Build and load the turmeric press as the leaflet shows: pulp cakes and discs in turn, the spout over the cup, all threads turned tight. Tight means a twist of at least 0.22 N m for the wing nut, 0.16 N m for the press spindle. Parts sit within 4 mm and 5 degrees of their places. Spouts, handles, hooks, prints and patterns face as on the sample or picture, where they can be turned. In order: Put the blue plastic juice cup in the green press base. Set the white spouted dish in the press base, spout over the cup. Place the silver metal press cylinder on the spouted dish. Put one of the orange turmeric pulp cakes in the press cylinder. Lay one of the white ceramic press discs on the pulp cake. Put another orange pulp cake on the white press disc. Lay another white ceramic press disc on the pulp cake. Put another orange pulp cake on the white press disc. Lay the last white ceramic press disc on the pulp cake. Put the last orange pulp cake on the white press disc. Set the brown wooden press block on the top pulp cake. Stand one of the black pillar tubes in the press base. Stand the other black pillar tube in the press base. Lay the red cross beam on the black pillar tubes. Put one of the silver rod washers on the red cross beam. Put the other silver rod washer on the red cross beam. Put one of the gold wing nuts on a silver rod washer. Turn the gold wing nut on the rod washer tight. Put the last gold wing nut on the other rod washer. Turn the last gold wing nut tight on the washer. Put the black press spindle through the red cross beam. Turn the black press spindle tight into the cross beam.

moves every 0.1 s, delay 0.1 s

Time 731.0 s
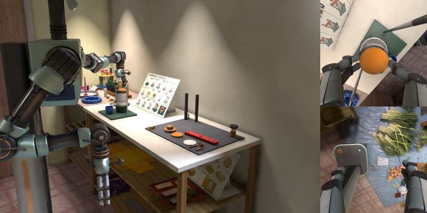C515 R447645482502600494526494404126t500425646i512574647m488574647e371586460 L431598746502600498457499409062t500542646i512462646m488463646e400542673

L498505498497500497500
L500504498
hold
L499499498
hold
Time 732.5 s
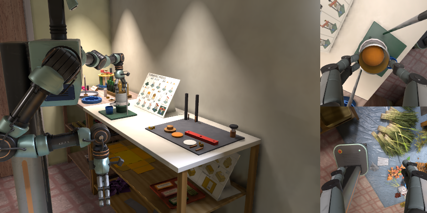C515 R447645482502600494526494404126t500425646i512574647m488574647e371586460 L430601746506600494458497409070t500546646i512459647m488459646e405538673

hold
L499496498i500498500
L499492498
L499485498
L499478498
L499478498
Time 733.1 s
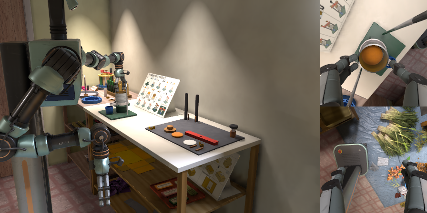C515 R447645482502600494526494404126t500425646i512574647m488574647e371586460 L430596746506600494458498409072t500546646i512456647m488457646e403538673

L499482499
L499488499
hold
hold
hold
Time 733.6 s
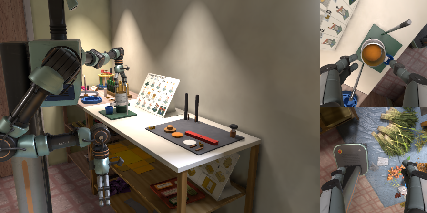C515 R447645482502600494526494404126t500425646i512574647m488574647e371586460 L430590746506600494458498409072t500546646i512456647m488456646e403536673

Lt500501500i500498500m500498500
Lt500508502i500491502m500491502
Lt500519502i500480502m500483502
Lt500522501i500479501m500474500
Lt500518499i500480498m500482499
Li500487498m500486498
